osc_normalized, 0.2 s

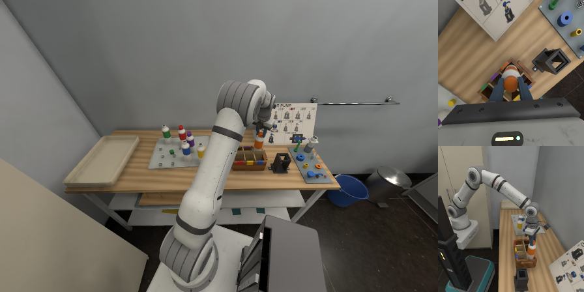R -78 -642 220, -7 -16 -98, -93 36 1, 29. Base. Head -72 43. Camera -51 71 750, 22 -70 -68, -95 -31 0

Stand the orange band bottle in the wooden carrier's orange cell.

[0.000, -0.001, -0.183, 0.000, 0.000, 0.000, 1.00, 0.000, 0.000, 0.000, 0.000, 0.000]
